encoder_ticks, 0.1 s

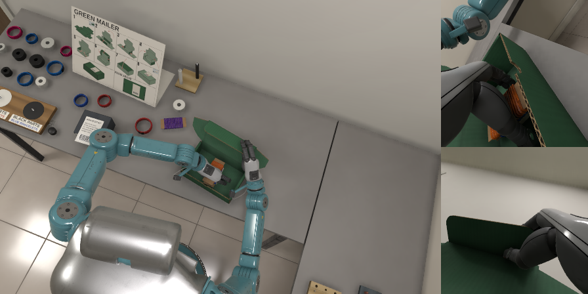R joints 26 14 -21 89 -15 30 45, 590 -73 214, 74 67 -5, 7 0 100, 0, tips 16 40 123, 20 54 124, 4 51 123. L joints 73 25 -87 94 67 -43 -21, 483 -17 15, 21 -2 -98, -6 100 -3, 96, tips 15 13 122, 21 -101 125, 4 -106 126. Torso joints 273. Base. Camera 109 -167 1381, 34 13 -93, 48 -88 5
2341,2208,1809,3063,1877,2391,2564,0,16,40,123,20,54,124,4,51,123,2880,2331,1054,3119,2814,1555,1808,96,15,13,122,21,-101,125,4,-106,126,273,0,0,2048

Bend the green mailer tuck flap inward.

2314,2262,1779,3191,1896,2214,2630,0,16,39,123,21,56,124,5,51,123,2870,2329,1048,3105,2814,1562,1799,86,20,8,123,22,-90,127,4,-106,126,272,0,0,2048
